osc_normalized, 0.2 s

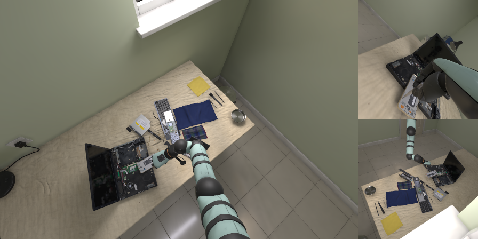R 387 20 872, 19 18 -97, 4 98 19, 0, tips 15 38 124, 21 54 125, 5 51 124, -12 43 55, -28 40 51. Base. Camera 246 -34 1777, 30 -22 -93, -59 -81 0

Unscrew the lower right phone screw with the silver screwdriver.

[-0.002, 0.001, 0.017, 0.000, 0.000, 0.000, 1.00, 0.000, 0.000, 0.000, 0.000, 0.000, 0.000, 0.000, 0.000, 0.000, 0.000, 0.000, 0.000, 0.000, 0.000, 0.000, 0.000, 0.000, 0.000]
